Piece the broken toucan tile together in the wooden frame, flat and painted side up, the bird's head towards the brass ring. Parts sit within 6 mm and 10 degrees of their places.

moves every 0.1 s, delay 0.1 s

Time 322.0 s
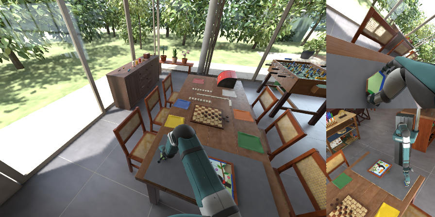C538 R500734390505600504462498593049t515504624i515591626m506543565e522601330

R503499501497515511500
R500491499502493495500
R498481498506475482500
R506474497505479484500
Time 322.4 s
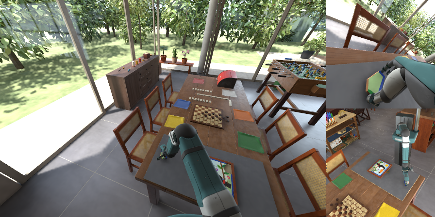C538 R501731390501600503468498595049t516504624i516591626m506544563e523599330

R518473495502494493500
R534483492500504498500
R545493490500507499500
R550499489500508499500
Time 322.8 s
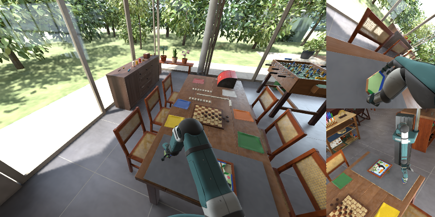C538 R511723387511599506460499591049t516504624i516591626m506544563e527589327

R552500489500509499500
R552500489500509499500
R552500489500509499500
R552500489500510499500
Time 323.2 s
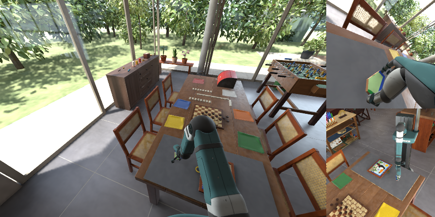C538 R532723383513599505472499596049t516504624i516591626m506544563e538586328

R553499489499510499500
R553499488499510499500
R553500488500510499500
R553500489500510499500
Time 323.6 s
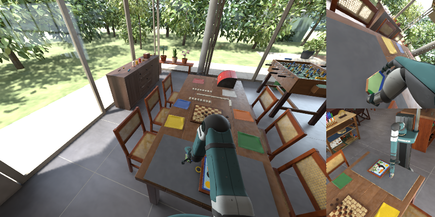C538 R553723378515599502486500599049t516504624i516591626m506544563e550585327

R553500489499510499500t499510500m500501499
R552500488499510499500
R553500488500511499500
R553500488500511499500
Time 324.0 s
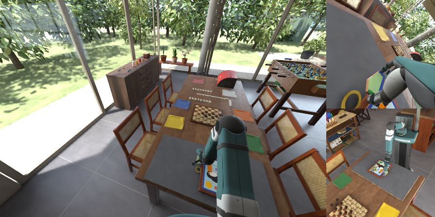C538 R575723373517599499501500600050t515504624i516591626m506545562e563584326

R553500488499510499500
R553500488499510499500
R553499488500510499500
R552499488500510499500
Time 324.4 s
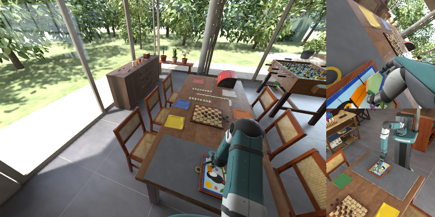C538 R596723368517598496517501599050t515504624i516591626m506545562e576585322

R552500488499510499500
R550500488499509499500
R546500489499508499500
R536505491500506499500
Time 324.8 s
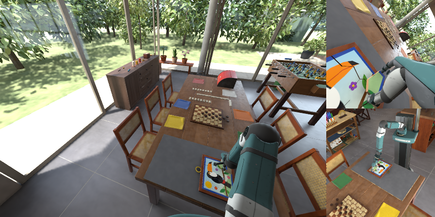C538 R617723364517598493531502595050t515504624i516591626m506545562e587586317

R525510493500504499500
R513508496
R505502499500501500500t501511500
hold
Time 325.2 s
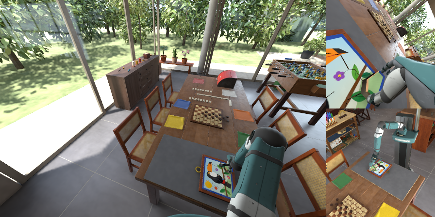C538 R626726362518598491535502594050t515504624i516591626m506545562e593589315

hold
R500502499
R499505499
R499507500
